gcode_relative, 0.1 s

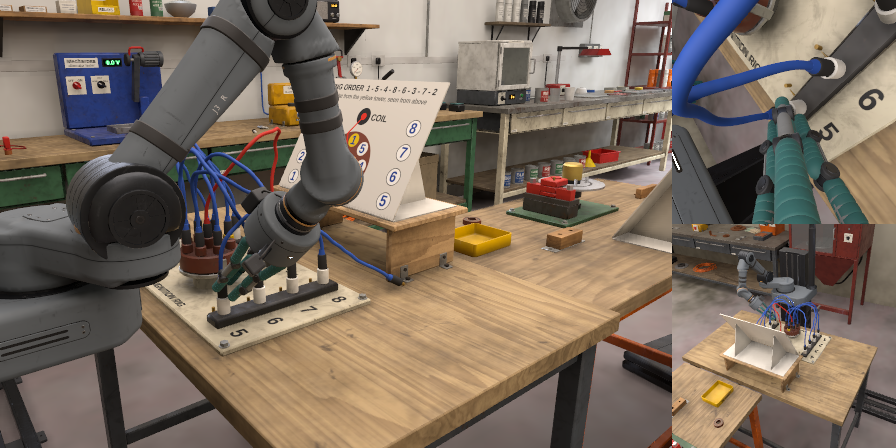R 329 41 84, -23 67 -70, 94 -2 -33, 20. Base. Camera -45 -748 446, 58 76 -29, 79 -61 -1

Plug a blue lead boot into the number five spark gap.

G91 G1 X0.1 Y-0.1 Z-1.8 A0.0 B0.0 C0.0 S0.2
